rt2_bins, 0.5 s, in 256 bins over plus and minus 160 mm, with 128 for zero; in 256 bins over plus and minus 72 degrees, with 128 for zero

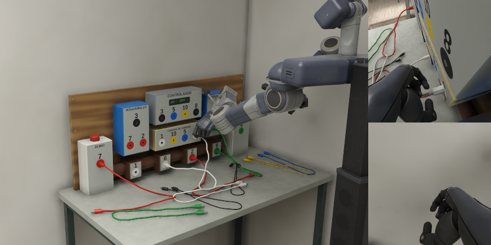R 497 -147 298, 33 -44 -84, 14 -85 50, 13, tips 17 27 106, 17 67 107, 6 43 74, -10 40 66, -21 39 59. L 663 263 164, 45 -4 -89, 36 -91 22, 10, tips 13 -30 104, 18 -66 107, 7 -44 66, -10 -42 58, -22 -41 52. Base. Camera -1181 1072 769, 90 -35 -26, -36 -93 1

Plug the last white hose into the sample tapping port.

0 128 128 128 128 128 128 220 128 128 128 128 128 128 128 128 128 128 128 128 128 128 128 79 113 134 128 128 128 221 130 128 129 128 129 129 128 128 132 128 129 132 128 128 130 128 128 128
